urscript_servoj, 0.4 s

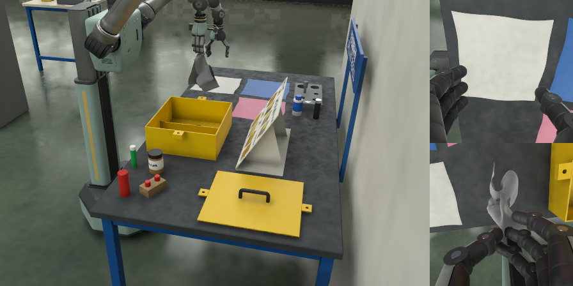R joints 143 1 -121 92 -59 52 -84, 486 28 300, -1 0 -100, -9 -100 0, 0, tips 0 -6 144, 23 22 146, 0 11 147, -23 -3 145. L joints 140 49 -142 104 -72 26 -48, 509 372 183, 0 0 -100, 100 -5 0, 90, tips 0 55 145, 23 -53 147, 0 -53 147, -23 -53 146. Torso joints 665. Base. Camera 969 -1943 912, -17 85 -49, 98 21 1
servoj([2.4970, 0.0198, -2.1054, 1.6080, -1.0237, 0.9117, -1.4661]) # right
rq_move(255) # right
set_thumb([0.000, -0.006, 0.144]) # right
set_index([0.023, 0.022, 0.146]) # right
set_middle([0.000, 0.011, 0.147]) # right
set_ring([-0.023, -0.003, 0.145]) # right
servoj([2.4447, 0.8610, -2.4792, 1.8238, -1.2638, 0.4553, -0.8405]) # left
rq_move(73) # left
set_thumb([0.000, 0.055, 0.145]) # left
set_index([0.023, -0.053, 0.147]) # left
set_middle([0.000, -0.053, 0.147]) # left
set_ring([-0.023, -0.053, 0.146]) # left
set_torso([0.665])
set_base([0.000, 0.000, 0.0000])

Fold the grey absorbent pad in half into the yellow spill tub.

servoj([2.5959, -0.0501, -2.1773, 1.4496, -1.0703, 1.0969, -1.5996]) # right
set_thumb([0.000, -0.001, 0.142]) # right
set_middle([0.000, 0.006, 0.145]) # right
set_ring([-0.023, -0.004, 0.145]) # right
set_ring([-0.023, -0.053, 0.147]) # left
